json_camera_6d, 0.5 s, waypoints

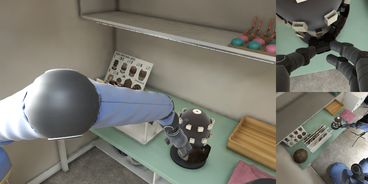R 195 258 1003, 30 58 76, 59 51 -63, 22, tips 0 -23 177, 15 24 179, -15 20 178. Base. Camera 850, 5 -88 -47
{"arm": {"position": [0.195, 0.258, 1.003], "rotation": [0.750, -0.634, 0.190, 0.589, 0.509, -0.628], "gripper": 0.022, "thumb": [0.000, -0.023, 0.177], "index": [0.015, 0.024, 0.179], "middle": [-0.015, 0.020, 0.178]}, "base": [0.000, 0.000, 0.000]}

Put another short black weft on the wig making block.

{"arm": {"position": [0.205, 0.254, 1.017], "rotation": [0.750, -0.634, 0.190, 0.589, 0.509, -0.628], "gripper": 0.007, "thumb": [0.000, -0.020, 0.176], "index": [0.015, 0.019, 0.177], "middle": [-0.015, 0.020, 0.178]}, "base": [0.000, 0.000, 0.000]}
